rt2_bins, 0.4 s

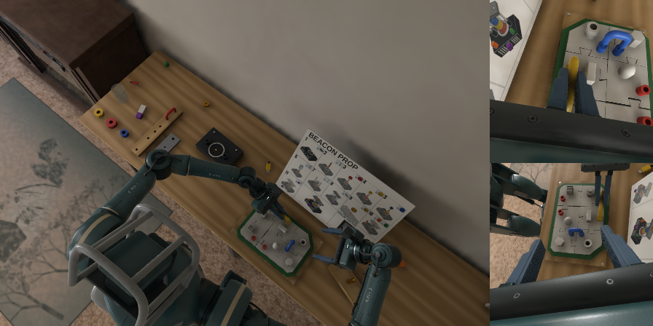R 360 -369 235, -5 70 -71, 100 8 1, 76. L 433 -216 69, -13 -76 -64, -98 21 -5, 11. Base. Camera 87 -254 1324, 34 19 -92, 46 -89 -1

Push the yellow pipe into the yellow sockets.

0 128 128 128 128 128 128 78 128 128 120 128 128 128 254 128 128 128
